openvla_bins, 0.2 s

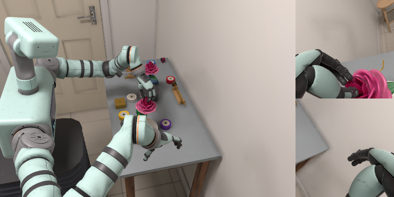R 46 176 774, -1 75 66, 88 -31 36, 81, tips 13 -20 98, 18 98 99, 3 98 100. L -7 -3 1052, -1 75 67, -79 -41 45, 14, tips 13 -26 105, 17 -51 105, 4 -52 105. Base. Camera 1754, 1 -75 -67

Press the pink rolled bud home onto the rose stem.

128 128 128 128 128 128 254 128 128 128 128 128 128 128 128 128 127 127 127 128 128 128 22 128 128 128 128 128 128 128 128 128 128 128 128
